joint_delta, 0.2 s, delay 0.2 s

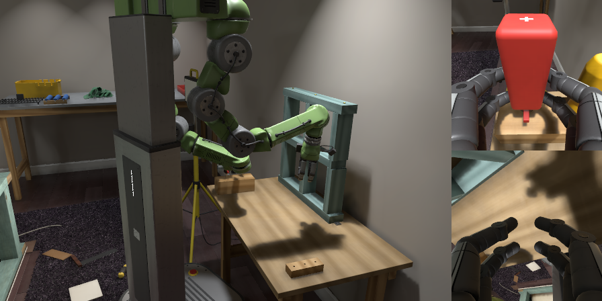R joints 20 -27 55 80 141 136 -109, 417 -267 227, 8 19 -98, -75 -64 -19, 20, tips 19 -19 147, 18 18 147, -18 18 146, -18 -18 146. L joints -46 -14 27 57 72 126 -20, 398 188 152, 40 85 -34, 90 -43 -2, 35, tips 19 25 146, 18 -27 146, -18 -26 146, -18 25 146. Torso joints 688. Base. Camera -623 -1039 743, 60 73 -31, 77 -64 1

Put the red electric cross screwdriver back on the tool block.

R500501500499500500500500t500500500i500501500m500500500r500500500 L500511489489507492515503t500502500i500499500m500499500r500501500 B500500500
